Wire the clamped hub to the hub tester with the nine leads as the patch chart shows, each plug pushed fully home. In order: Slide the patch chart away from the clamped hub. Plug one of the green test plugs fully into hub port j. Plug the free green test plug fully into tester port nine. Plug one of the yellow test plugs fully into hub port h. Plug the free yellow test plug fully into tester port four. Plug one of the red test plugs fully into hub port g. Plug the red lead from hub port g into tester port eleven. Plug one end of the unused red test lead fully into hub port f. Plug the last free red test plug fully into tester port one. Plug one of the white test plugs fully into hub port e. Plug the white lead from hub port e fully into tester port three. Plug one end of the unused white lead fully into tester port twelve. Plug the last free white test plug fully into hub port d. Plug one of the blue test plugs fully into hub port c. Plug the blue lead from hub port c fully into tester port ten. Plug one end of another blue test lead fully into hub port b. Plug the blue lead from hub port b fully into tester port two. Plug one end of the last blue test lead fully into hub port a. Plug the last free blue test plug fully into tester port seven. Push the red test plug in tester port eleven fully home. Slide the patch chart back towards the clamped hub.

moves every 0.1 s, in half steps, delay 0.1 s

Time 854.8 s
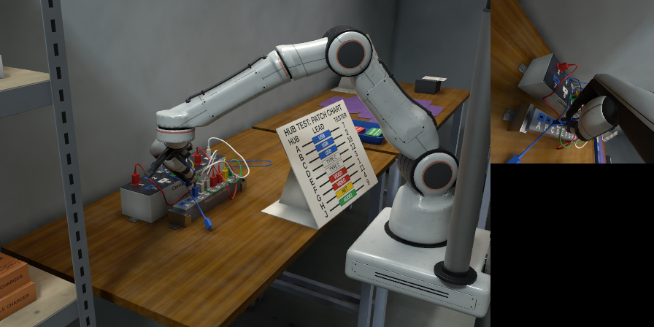C521 R459643593538581545434490575000t514548676i525572675m509564589r486561579l469559572e553548548

R503506501
hold
hold
R500496493507502503500
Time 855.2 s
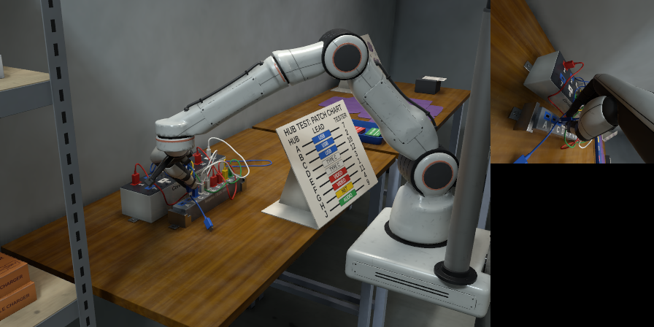C521 R459644592539580545434490574000t514548676i525572675m509564589r486561579l469559572e552549548

R498496487515504505500
R498498482519504504500
R497500485515504505500
R498502489501502509500
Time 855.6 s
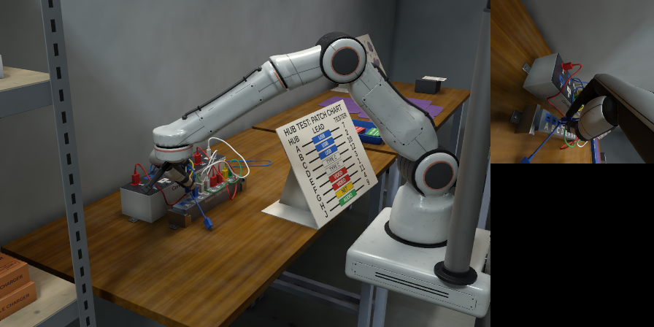C521 R458644590538577552436480575000t514548676i525572675m509564589r486561579l469559572e550551544

R498504497489500512500
R502506503485500510500t508514496
R504506507485500510500
R504506507488500508500
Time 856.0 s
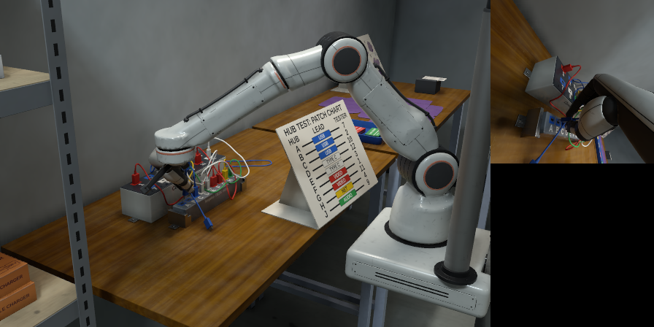C521 R457646589532582547438481576000t515548676i525572675m509564589r486561579l469559572e552549546

R506504506490500507500
hold
R504498502
hold
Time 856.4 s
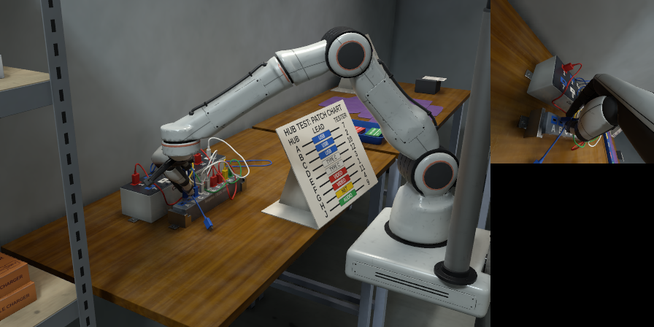C521 R457647590529586542439483577000t516548676i525572675m509564589r486561579l469559572e554547547

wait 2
R506498506
R509498511
R512498514
R510498515
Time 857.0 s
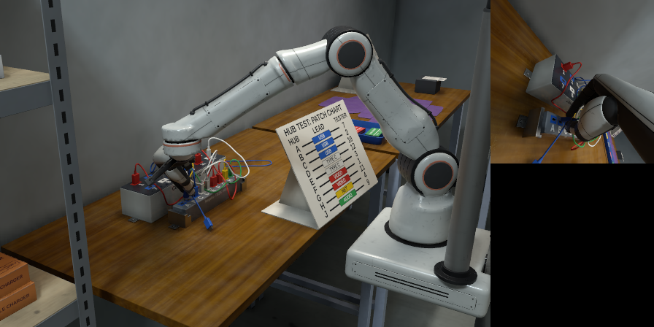C521 R458647591529586542439483577000t516548676i525572675m509564589r486561579l469559572e555546548

R509498511
R508498509
hold
hold
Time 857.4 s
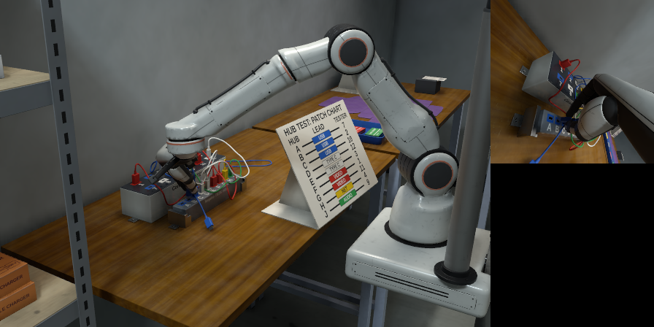C521 R459647593529586542439483577000t516548676i525572675m509564589r486561579l469559572e556546549

hold
hold
R499498496499498491500
R497500492497496485500
